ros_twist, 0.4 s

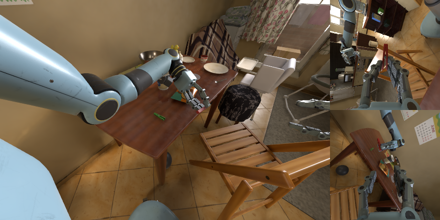R 522 -80 234, -6 97 -25, 44 25 86, 47. L 459 142 174, -20 -88 -44, -20 47 -86, 14. Camera 134 52 464, 54 46 -71, 65 -76 0

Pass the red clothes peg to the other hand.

right_twist: {linear: {x: -0.109, y: 0.057, z: 0.025}, angular: {x: 0.49, y: 0.13, z: -0.14}}
right_gripper: {position: 0.043}
left_twist: {linear: {x: 0.050, y: -0.176, z: 0.075}, angular: {x: -0.54, y: 0.33, z: 0.32}}
left_gripper: {position: 0.000}
